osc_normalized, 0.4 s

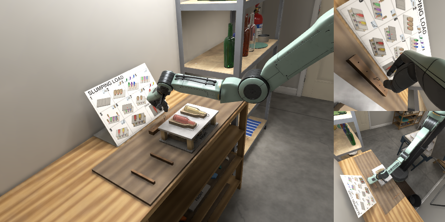R 811 -86 103, -5 -47 -88, 99 -12 1, 6, tips 19 38 149, 21 75 150, 8 52 89, -13 48 80. Base. Camera 218 786 697, 47 -72 -50, -86 -50 -10

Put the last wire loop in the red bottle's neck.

[-0.006, 0.005, -0.091, 0.000, 0.000, 0.000, 0.89, 0.000, 0.000, 0.000, 0.000, 0.000, 0.000, 0.000, 0.000, 0.000, 0.000, 0.000, 0.000, 0.000, 0.000, 0.000]
